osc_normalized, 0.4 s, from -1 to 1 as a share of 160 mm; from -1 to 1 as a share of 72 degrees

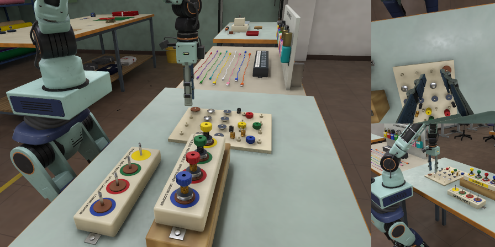R 437 87 950, 0 0 -100, -14 99 0, 46. Base. Camera 661 -720 1277, -26 85 -46, 96 27 -3

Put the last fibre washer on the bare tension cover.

[0.036, 0.275, -0.156, 0.001, 0.005, 0.015, 0.33, 0.000, 0.000, 0.000]
